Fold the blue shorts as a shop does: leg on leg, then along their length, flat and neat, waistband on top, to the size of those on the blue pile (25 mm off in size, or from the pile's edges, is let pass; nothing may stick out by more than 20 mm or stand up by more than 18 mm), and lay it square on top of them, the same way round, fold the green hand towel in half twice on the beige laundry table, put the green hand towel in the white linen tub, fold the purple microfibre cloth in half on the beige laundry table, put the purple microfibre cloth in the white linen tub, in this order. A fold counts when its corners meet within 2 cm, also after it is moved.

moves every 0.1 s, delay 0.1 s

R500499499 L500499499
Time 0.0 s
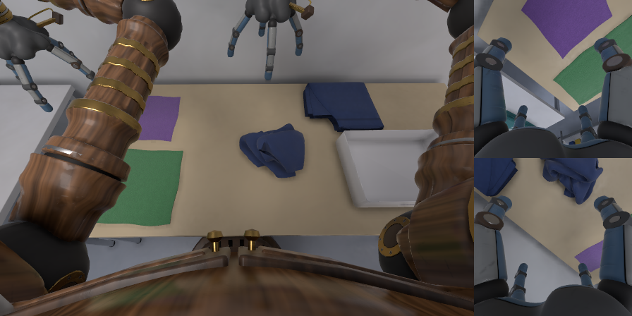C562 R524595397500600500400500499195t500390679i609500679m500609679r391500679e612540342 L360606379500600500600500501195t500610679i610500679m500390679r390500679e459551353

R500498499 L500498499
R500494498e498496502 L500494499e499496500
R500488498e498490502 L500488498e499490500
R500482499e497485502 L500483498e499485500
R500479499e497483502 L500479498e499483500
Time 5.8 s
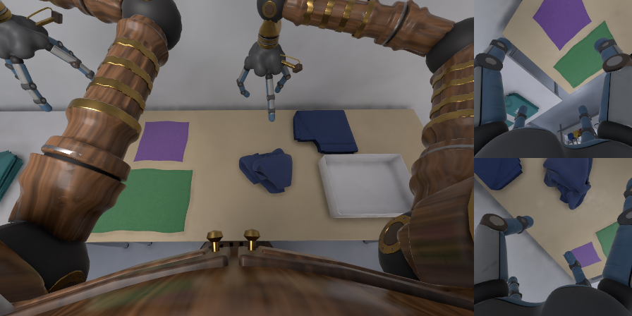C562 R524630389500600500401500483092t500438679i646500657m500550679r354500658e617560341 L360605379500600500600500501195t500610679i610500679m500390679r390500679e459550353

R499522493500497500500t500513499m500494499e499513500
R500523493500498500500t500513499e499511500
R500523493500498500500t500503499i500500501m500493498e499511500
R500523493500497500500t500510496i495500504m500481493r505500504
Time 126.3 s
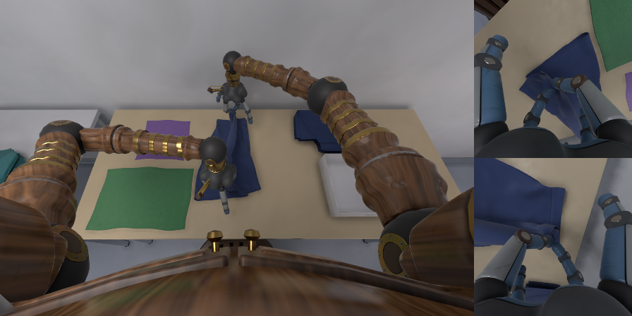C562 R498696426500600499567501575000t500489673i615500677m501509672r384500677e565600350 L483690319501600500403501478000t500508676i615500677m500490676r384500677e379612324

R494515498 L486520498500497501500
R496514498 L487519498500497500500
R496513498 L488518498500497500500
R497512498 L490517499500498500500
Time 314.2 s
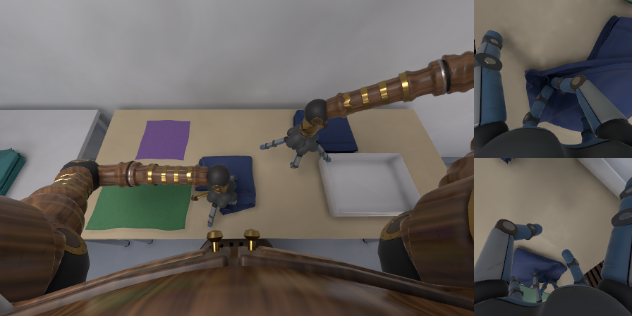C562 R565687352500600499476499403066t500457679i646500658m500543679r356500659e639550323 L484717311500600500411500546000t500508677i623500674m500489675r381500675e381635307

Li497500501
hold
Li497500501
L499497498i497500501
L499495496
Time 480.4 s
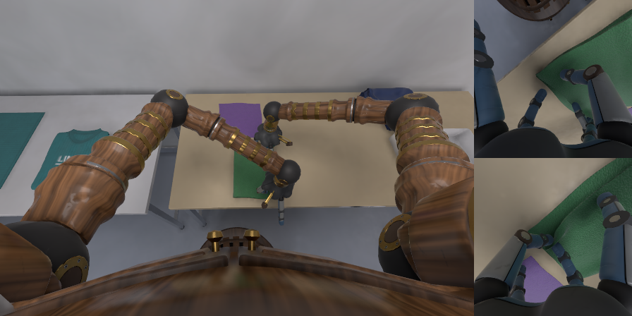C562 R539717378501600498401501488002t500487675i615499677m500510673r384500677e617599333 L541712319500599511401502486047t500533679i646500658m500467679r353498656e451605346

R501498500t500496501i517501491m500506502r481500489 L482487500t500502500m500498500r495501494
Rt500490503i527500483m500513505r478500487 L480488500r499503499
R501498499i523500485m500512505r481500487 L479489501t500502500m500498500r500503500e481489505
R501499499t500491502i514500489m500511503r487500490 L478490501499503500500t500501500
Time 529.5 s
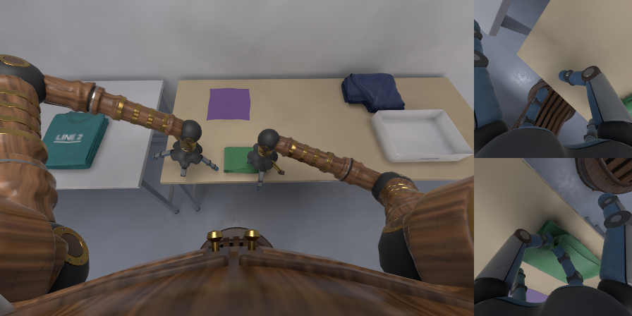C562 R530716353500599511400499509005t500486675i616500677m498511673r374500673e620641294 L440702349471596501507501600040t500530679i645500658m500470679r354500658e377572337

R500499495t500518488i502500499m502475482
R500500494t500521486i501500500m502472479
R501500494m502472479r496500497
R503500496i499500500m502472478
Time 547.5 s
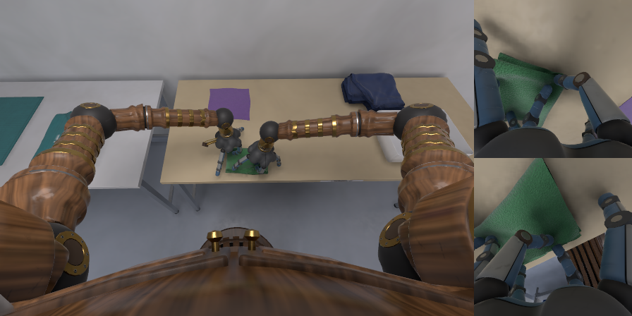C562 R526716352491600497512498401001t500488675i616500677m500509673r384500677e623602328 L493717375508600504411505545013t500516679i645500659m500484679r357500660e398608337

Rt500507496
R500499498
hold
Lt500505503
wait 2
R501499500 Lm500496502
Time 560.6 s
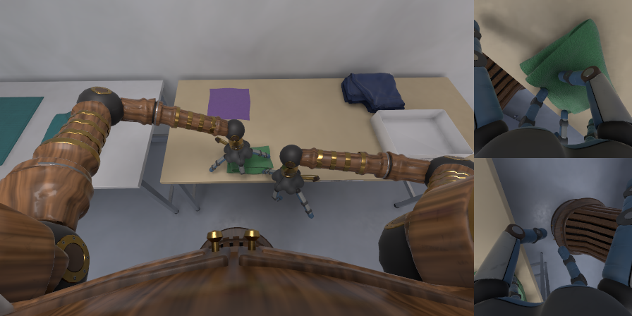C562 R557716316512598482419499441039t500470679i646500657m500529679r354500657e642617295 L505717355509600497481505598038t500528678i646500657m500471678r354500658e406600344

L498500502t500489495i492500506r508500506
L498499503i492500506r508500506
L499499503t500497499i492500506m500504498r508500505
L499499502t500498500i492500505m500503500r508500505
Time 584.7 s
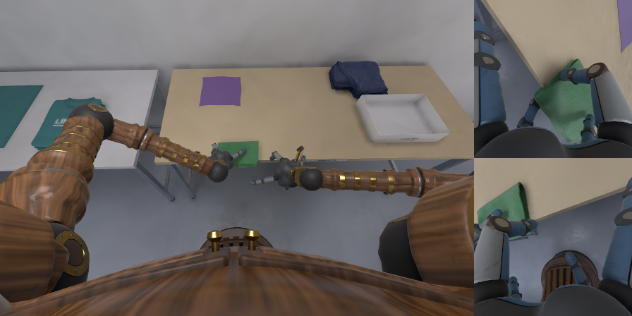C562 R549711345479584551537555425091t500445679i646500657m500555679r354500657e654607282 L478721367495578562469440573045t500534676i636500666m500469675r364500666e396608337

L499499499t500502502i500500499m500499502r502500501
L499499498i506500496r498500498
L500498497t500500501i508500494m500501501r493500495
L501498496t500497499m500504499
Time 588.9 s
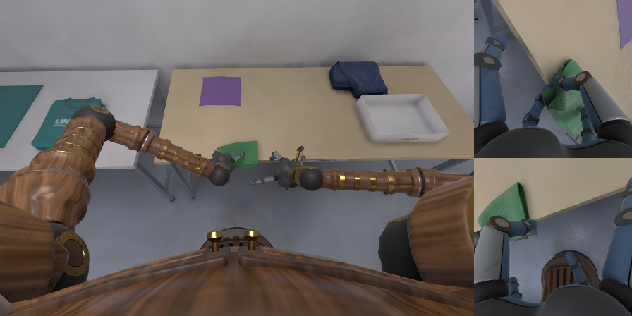C562 R549711345479584551537555425091t500445679i646500657m500555679r354500657e654607282 L480719363495578562469440573004t500513675i616500676m500489674r384500676e397609337

L498500502t500508502i519500489m500491503r482500490
L498500501t500511504i523500486m500486505r479500486
L498500501t500511503i518500487m500484505r482500487
L498500501t500507502
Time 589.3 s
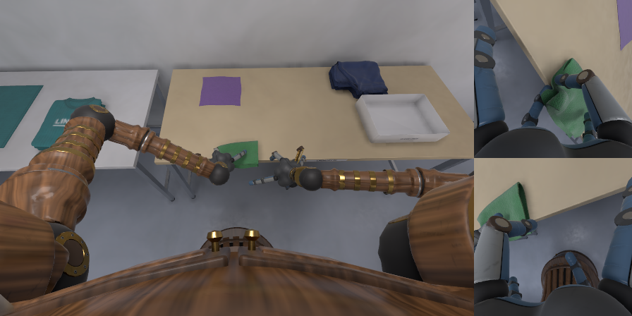C562 R549711345479584551537555425091t500445679i646500657m500555679r354500657e654607282 L480719364495578562469440573019t500521677i635500666m500482676r366500667e397609337

L498500501t500505500i504500496m500494501
L498501501t500504500i503500497m500496500
L498501502t500504500i503500497m500496500
L499501502t500504500m500496500
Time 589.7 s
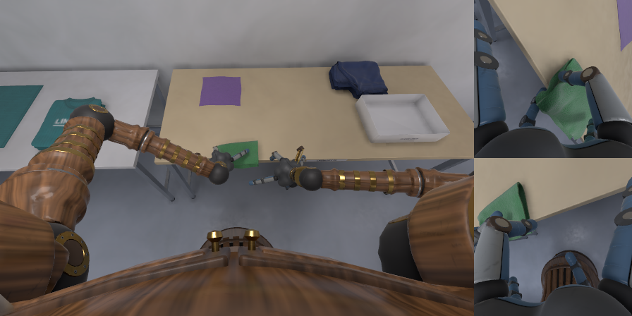C562 R549711345479584551537555425091t500445679i646500657m500555679r354500657e654607282 L479720365495578562469440573038t500529679i641500662m500471679r354500658e396609337

L499501501t500504500i503500497m500496500
L498501501t500504500i506500494m500496500
L498501501t500504500m500496500
L498501501t500504500m500495500
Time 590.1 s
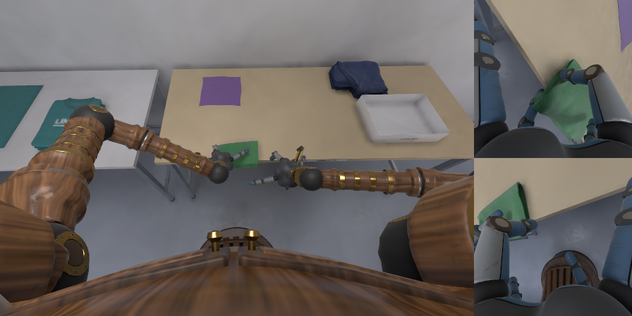C562 R549711345479584551537555425091t500445679i646500657m500555679r354500657e654607282 L479721366495578562469440573048t500534679i639500664m500466679r354500658e396609337

L498501501t500504500m500496500
L498500502t500505500m500495500
L498500502t500504500m500496500
L498501502t500505500m500495500
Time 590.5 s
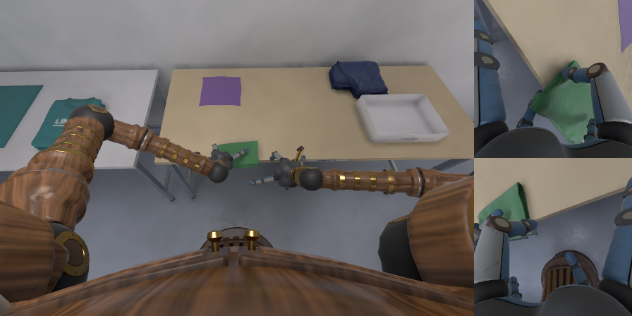C562 R549711345479584551537555425091t500445679i646500657m500555679r354500657e654607282 L478721367495578562469440573059t500539679i640500663m500461679r354500658e396609337

L498501502m500496500
L499501502t500504500m500495500
L499502502t500504500m500496500
L498502502t500505500m500495500
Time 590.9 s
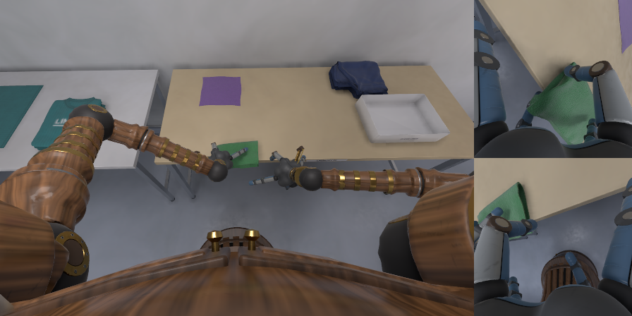C562 R549711345479584551537555425091t500445679i646500657m500555679r354500657e654607282 L478722369495578562469440573070t500545679i640500663m500456679r354500658e396609337

L498501502t500504500m500496500
L498501502t500505500m500495500
L498501501m500496500
L498501501t500505500m500495500
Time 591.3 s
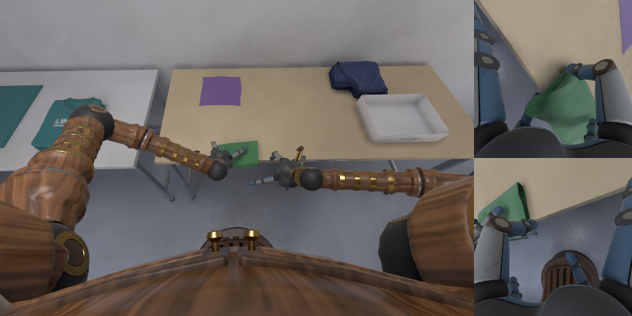C562 R549711345479584551537555425091t500445679i646500657m500555679r354500657e654607282 L478723370495578562469440573081t500550679i640500663m500450679r354500658e396609337

L498502502m500496500
L498502502t500505500m500495500
L499501501
L499501501t500504500m500495499
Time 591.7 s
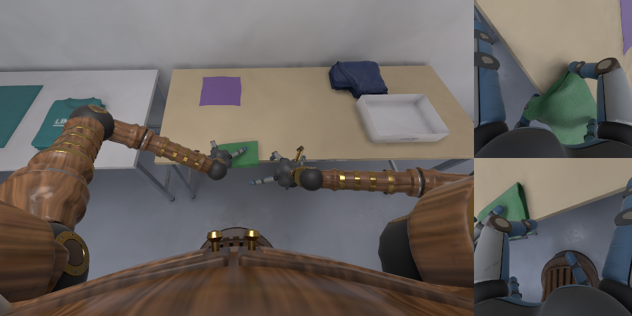C562 R549711345479584551537555425091t500445679i646500657m500555679r354500657e654607282 L477724371495578562469440573092t500556679i640500663m500445679r354500658e396609336

L498502501t500504500
L498502501t500505500m500495500
Lm500496500
L499499499t500504500m500495500
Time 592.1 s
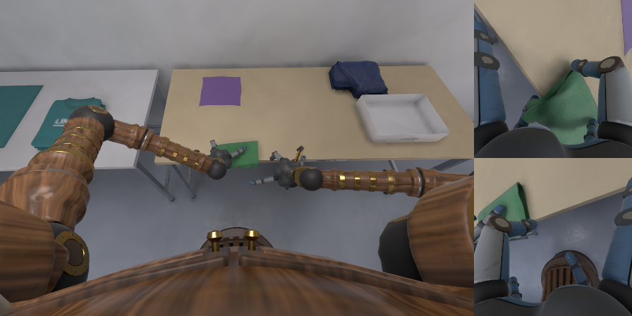C562 R549711345479584551537555425091t500445679i646500657m500555679r354500657e654607282 L477725372495578562469440573102t500561679i640500663m500440679r354500658e396609336

L500498498t500504500m500495500
L500498497t500505500m500495500
L501497495t500504500m500495500
L501497493t500505500m500495500
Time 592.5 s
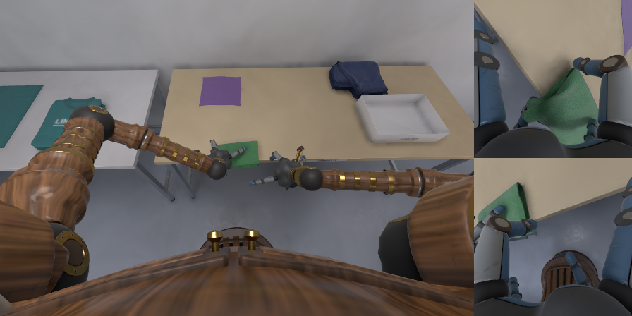C562 R549711345479584551537555425091t500445679i646500657m500555679r354500657e654607282 L477725371495578562469440573113t500567679i640500663m500434679r354500658e396609336

L502497493t500504500m500495500
L502497493t500504500m500496500
L502497495
hold
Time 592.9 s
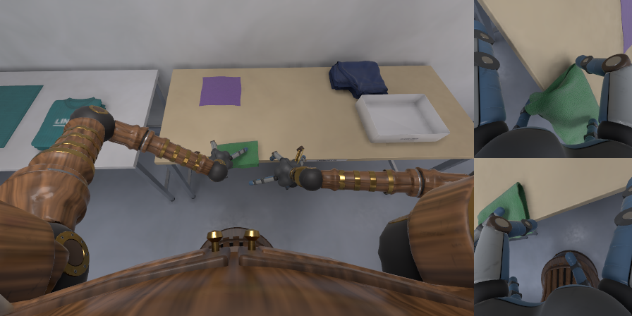C562 R549711345479584551537555425091t500445679i646500657m500555679r354500657e654607282 L478723369495578562469440573124t500572679i640500663m500428679r354500658e396609336

hold
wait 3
L498499499
hold
hold
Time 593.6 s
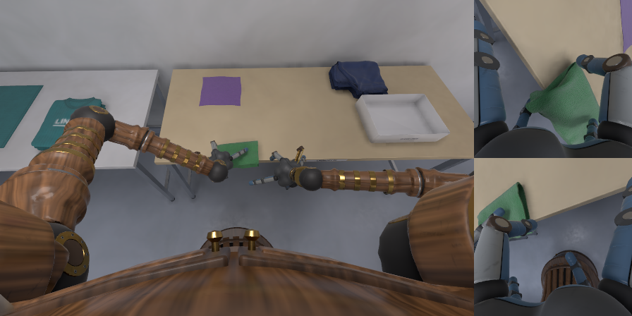C562 R549711345479584551537555425091t500445679i646500657m500555679r354500657e654607282 L478723368495578562469440573126t500573679i640500663m500427679r354500658e396609336

hold
L497500502t500502500m500498500
L495501506m500497500
L494501509t500502500
L495500510
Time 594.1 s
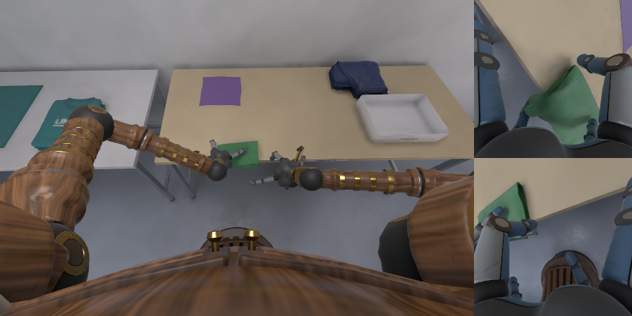C562 R549711345479584551537555425091t500445679i646500657m500555679r354500657e654607282 L477723370495578562469440573130t500575679i640500663m500425679r354500658e396609336

L496499508t500501500
L496499505t500497500m500503500
L498498502t500496500i505500495m500505500r501500501
L500497499t500492500i502501499m500511500r506500505
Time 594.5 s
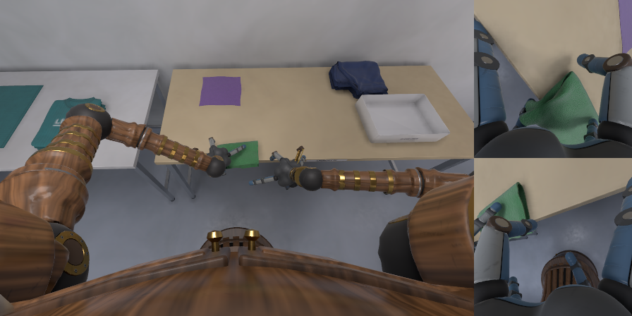C562 R549711345479584551537555425091t500445679i646500657m500555679r354500657e654607282 L476724374495578562469440573128t500574679i640499663m500426679r354500658e395608337

L500497498t500489499i497501502m500516499r507500506
L500497498t500491499i493501505m500512499r508500506
L500497497t500501500i503500498m500498500r495500496
L501497497t500501501i507500495m499496501
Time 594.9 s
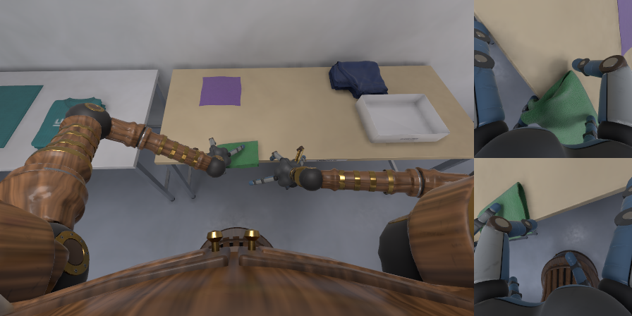C562 R549711345479584551537555425091t500445679i646500657m500555679r354500657e654607282 L476723373495578562469440573105t500563678i638500664m501439678r362500664e395607337

L500498497i509500492
L500498497t500498500i504500496m500502500
L500498497t500498500i501500499m500504500
L500497497t500495499i499500500m500509498r502500502
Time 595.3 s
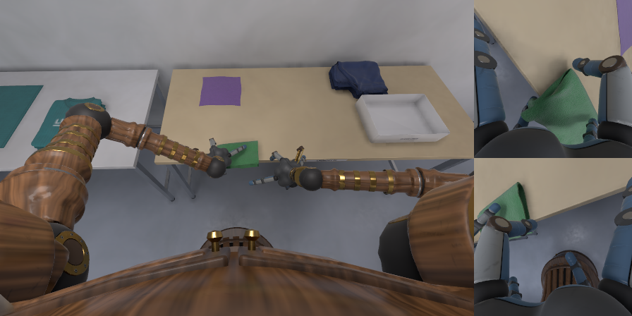C562 R549711345479584551537555425091t500445679i646500657m500555679r354500657e654607282 L476722372495578562469440573109t500564679i643500660m500436679r355500658e395607337

L500497497t500495500i503500497m500504500r499500499
L500497497t500497500m500503500r499500499
L501498496t500494499i503500497m500508499r501500501
L501498496t500496500i505500495m500504500r499500499
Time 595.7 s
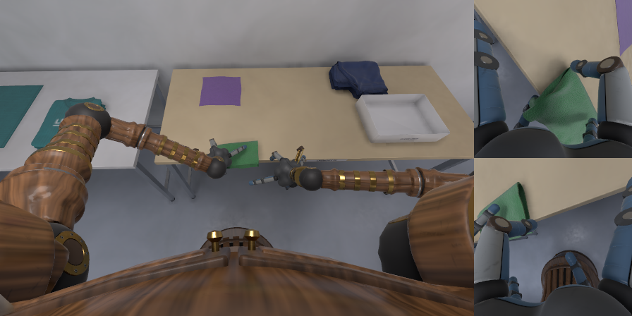C562 R549711345479584551537555425091t500445679i646500657m500555679r354500657e654607282 L477721371495578562469440573098t500559679i641500662m500442679r355500659e395607337

L500498496t500496501m500503501r498500498
L500497497t500499500i506500495m500502500r498500498
L500497497t500495499i504500497m500509498r501500500
L500497497t500496500i505500495m500504500r498500498
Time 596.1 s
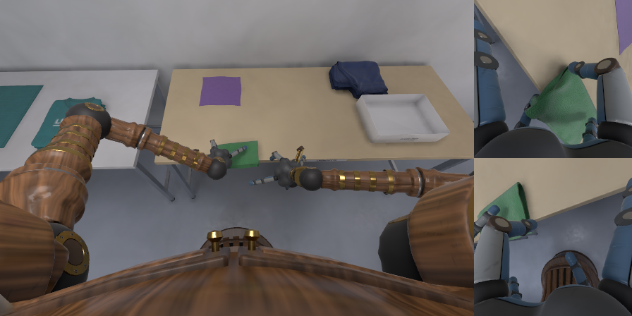C562 R549711345479584551537555425091t500445679i646500657m500555679r354500657e654607282 L477720370495578562469440573088t500554678i642500661m500447678r357500660e395607337

L500498496m500503501
L500498496t500497501m500502501
L500498496t500496500m500504500
L500497496t500495500m500505500
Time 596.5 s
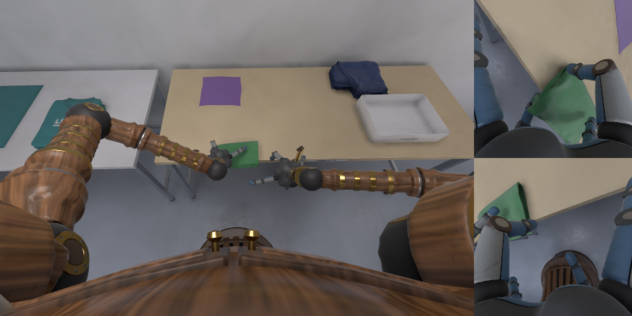C562 R549711345479584551537555425091t500445679i646500657m500555679r354500657e654607282 L478719369495578562469440573078t500549679i645500658m500452679r358500661e395607337

L501497496t500495500m500505500
L501498497t500495500m500504500
L500498496t500495500m500505500
L500497496t500498499i500500501m500503499
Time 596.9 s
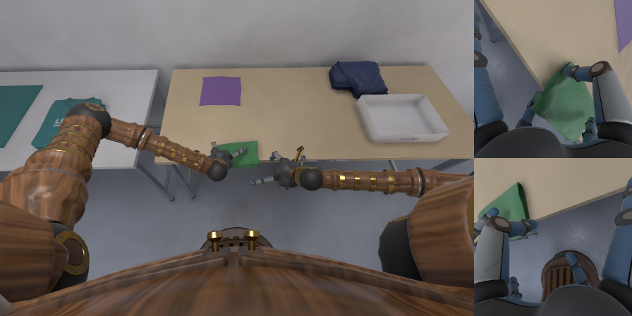C562 R549711345479584551537555425091t500445679i646500657m500555679r354500657e654607282 L478718367495578562469440573066t500543679i646500657m500457679r357500661e395607337

L500497496t500495498i497500503m500508497r499500499
L500498496t500496500i500501500m500504500r497500497
L500498496t500498501i501500499
L500497496t500498502m500501502
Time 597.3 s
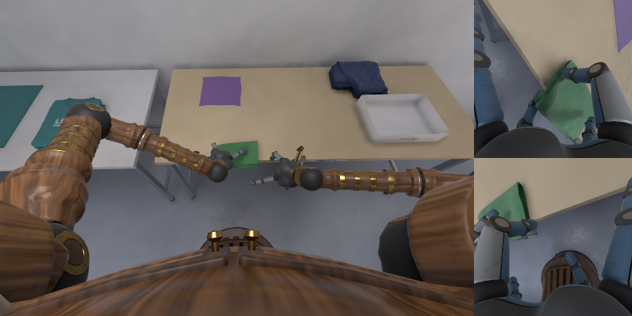C562 R549711345479584551537555425091t500445679i646500657m500555679r354500657e654607282 L478718366495578562469440573055t500538678i645500659m500463678r358500661e395607337

L501497496t500496501m500503501
L500498496t500495500m500505500
L500498496t500494500m500506500
L500498497t500495500m500506500
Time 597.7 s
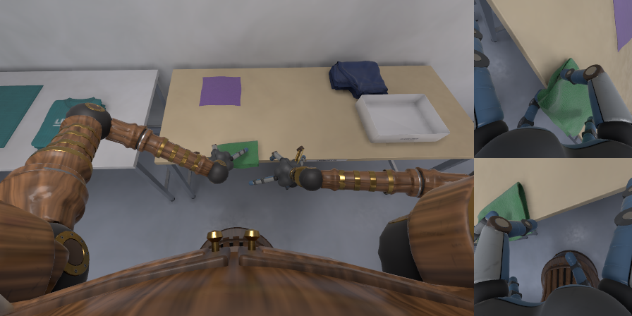C562 R549711345479584551537555425091t500445679i646500657m500555679r354500657e654607282 L479717364495578562469440573048t500533679i646500657m500466679r358500661e395607337

L500498498t500496499i499500501m500505498
Lt500492496i494500505m500511495r499500499
Lt500491496i493500506m500513494r504500503
Lt500493497i492500506r507500505
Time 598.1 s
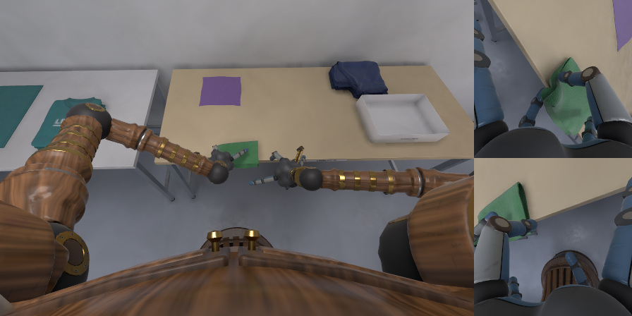C562 R549711345479584551537555425091t500445679i646500657m500555679r354500657e654607282 L479716364495578562469440573031t500525677i643500660m500475676r360500663e395607337

Li492500506r507500505
Lt500500501i492500506m500500501r503500502
Lt500502501i492500505m500497502
Lt500503502i492500505m500496503
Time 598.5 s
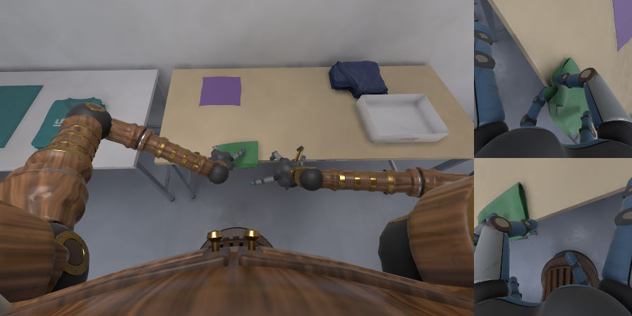C562 R549711345479584551537555425091t500445679i646500657m500555679r354500657e654607282 L479716364495578562469440573021t500521676i633500668m500481674r372500672e395607337

Li493500504m500496502r494500496
Lt500502502i499500501m500497502r492500494
Li504500498m500497501r491500493
Li507500496m500498501r492500494
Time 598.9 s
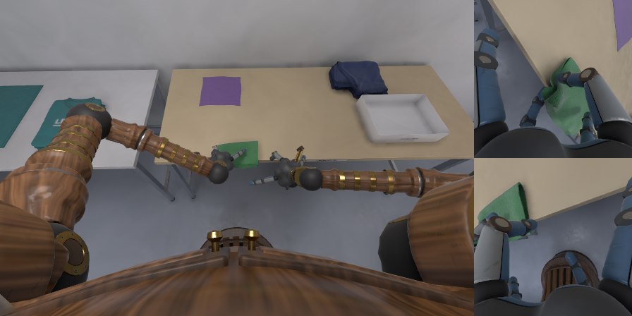C562 R549711345479584551537555425091t500445679i646500657m500555679r354500657e654607282 L479716364495578562469440573029t500524678i627500671m500476677r369500670e395607337

Li508500495r491500493
Li507500495r491500493
R498500499t500498500m500502500 L500499498t500499499i506500496m500502499r493500494
R493501499501499501500e498507498 L500498496t500495498i501500499m500507497r496500497
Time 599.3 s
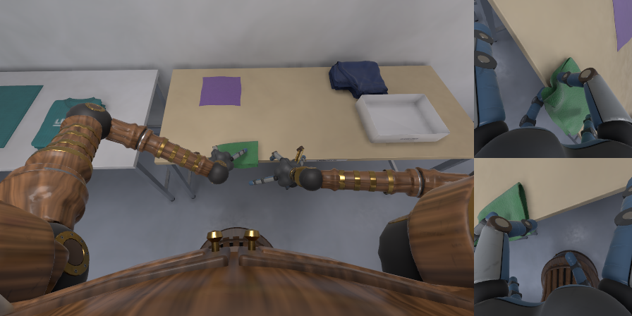C562 R549711345479584551537555425091t500444679i646500657m500555679r354500657e654607282 L479716364495578562469440573030t500525678i636500665m500475678r363500665e395607337

R489502498502499501500t500497500m500503500 L501497494t500492496i496500503m500512494r501500501e503498503
R486503498502499501500 L501497495i493500505m500511495r504500503
R483504498503499501500t500498500m500503500 L501498496t500495498i492500505r506500505
R481506498503498502500t500497500m500504500 L500499497i492500505r506500504
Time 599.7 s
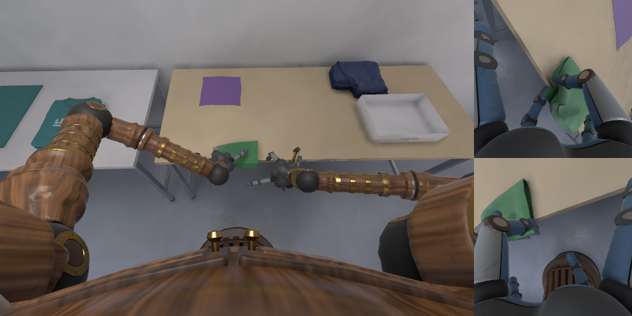C562 R544712345477582552538557427097t500441679i646500657m500558679r354500657e652611282 L480715362495578562469440573013t500518675i633500668m500485673r364500666e396607338

R481507498503498502500m500503500 L500498497i492500505r505500503
R482507500t500496500m500504500 Lt500498499i492500505m500503499
R482507502e487517505 Lr499500499
R483507506t500496500m500504500 Lt500497499
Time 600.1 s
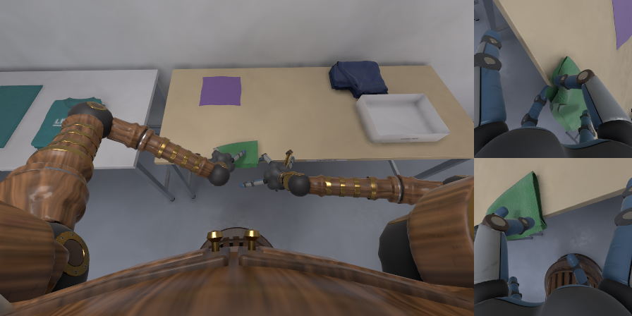C562 R536715346474580555538560430105t500438679i646500657m500562679r354500657e648618282 L480715362495578562469440573011t500516675i623500674m500486673r375500674e396607338

R484507510 Lm500503499
R486507512t500496500m500504500 Li499500500
R488507512 Lm500504499
R491505511t500497500m500503500 Lt500497499i499500500
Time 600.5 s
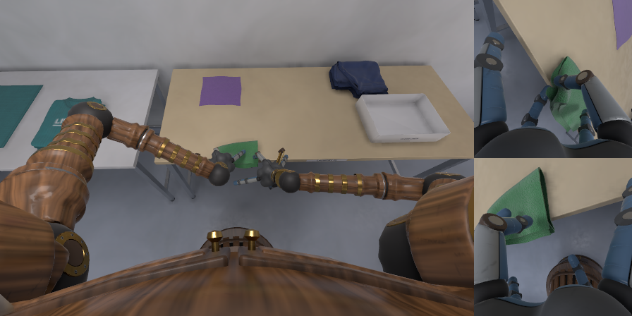C562 R530719350474580555538560430113t500433679i646500657m500566679r354500657e642624286 L480715362495578562469440573010t500516675i620500675m500486673r376500674e396607338

R494504507 Li497500501m500504498
R497502503 Lt500496498m500504498
Li496500501m500505498
Lt500496498
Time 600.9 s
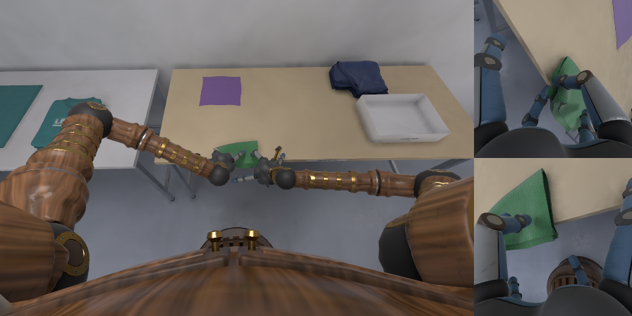C562 R528720353474580555538560430117t500431679i646500657m500568679r354500657e639626290 L480715362495578562469440573009t500516676i616500677m500487674r377500674e396607338

hold
Rt500501500
R499499500500499500500 L499500500497502499500t500495498
R498500501500498500500m500499500 L499499500495504498500
R496501501500498501500t500504499i498500501m500494499r502500502 L498498500493505498500m500505497
R495502502500497501500i499500500m500497500r501500500e499499503 L498498500491506498500m500506497
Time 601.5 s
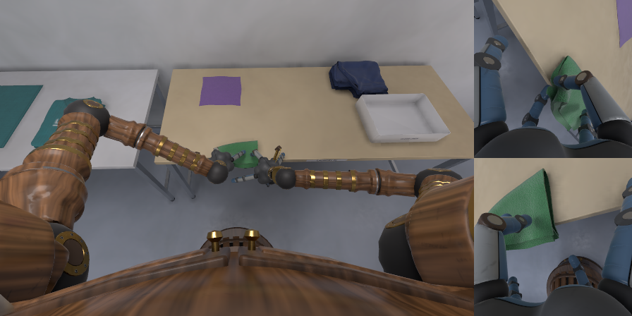C562 R528721354474580554539560430116t500432679i646500657m500568679r354500657e639625290 L480715362498580559471443577009t500515676i615500677m500487674r377500674e394604338

R495502506500495501500m500497500 L498498501490507497500
R493502510500494501500t500500501i502500499m500500501r499500499 L499499501489508497500
R491502513 L498499501489508498500
R490501515t500504499i498500502m500494499r501500501 L498498501489508498500
